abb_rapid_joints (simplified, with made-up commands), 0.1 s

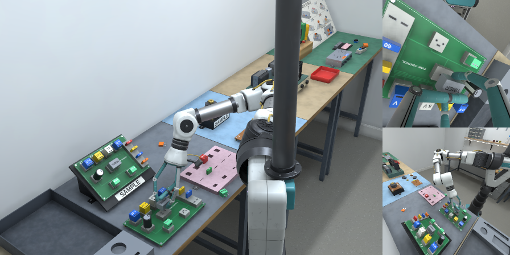R joints 108 105 -120 124 -82 59 135, 353 -311 69, 22 41 -89, 45 76 46, 38, tips 0 35 176, 19 7 203, -19 8 203. Torso joints 326. Base. Camera 99 893 1118, 11 -85 -52, -99 -12 -2
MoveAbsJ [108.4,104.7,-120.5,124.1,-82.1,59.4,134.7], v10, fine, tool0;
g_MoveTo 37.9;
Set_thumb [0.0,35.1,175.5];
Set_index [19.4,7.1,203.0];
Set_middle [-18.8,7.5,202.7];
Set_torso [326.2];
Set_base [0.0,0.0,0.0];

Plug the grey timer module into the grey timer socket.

MoveAbsJ [107.6,104.3,-121.6,124.0,-83.3,57.1,134.7], v50, fine, tool0;
g_MoveTo 23.2;
Set_thumb [0.0,35.2,175.4];
Set_index [6.5,4.8,199.9];
Set_middle [-6.1,5.1,199.7];
Set_base [0.1,-0.1,0.0];
